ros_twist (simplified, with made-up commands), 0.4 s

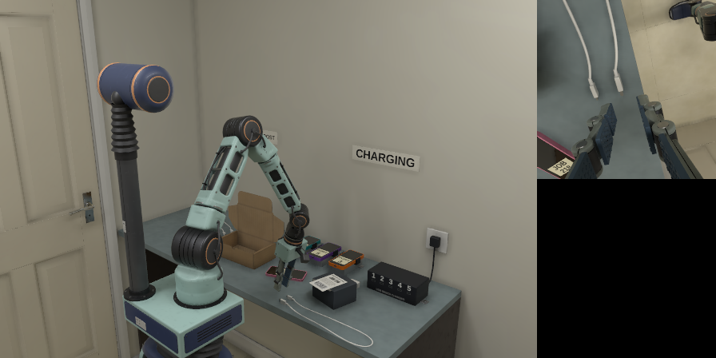R 429 52 87, -1 27 -96, -100 0 1, 29. Base. Camera -721 -988 938, 69 66 -29, 69 -73 -1

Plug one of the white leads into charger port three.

twist: {linear: {x: 0.008, y: -0.012, z: -0.055}, angular: {x: 0.00, y: 0.00, z: -0.02}}
gripper: {position: 0.025}
cmd_vel: {linear: {x: 0.000, y: 0.000}, angular: {z: 0.000}}
